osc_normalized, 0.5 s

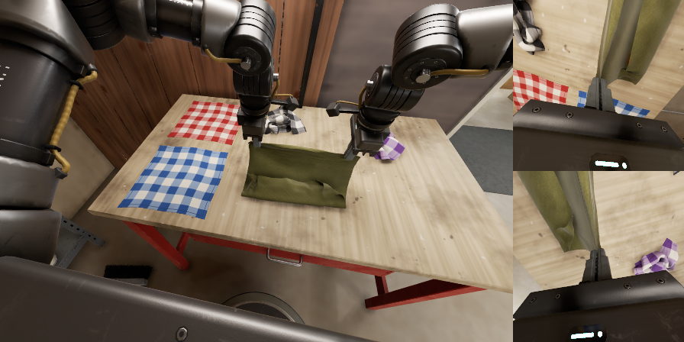R 540 -167 957, 18 0 -98, 98 1 18, 2. L 543 91 958, 17 0 -98, -98 -1 -17, 2. Base. Camera 125 14 1339, 63 12 -77, 18 -98 0

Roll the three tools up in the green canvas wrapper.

[-0.338, -0.006, 0.081, 0.002, 0.065, -0.001, 1.00, -0.341, -0.002, 0.074, 0.006, 0.069, 0.001, 1.00, 0.000, 0.000, 0.000]
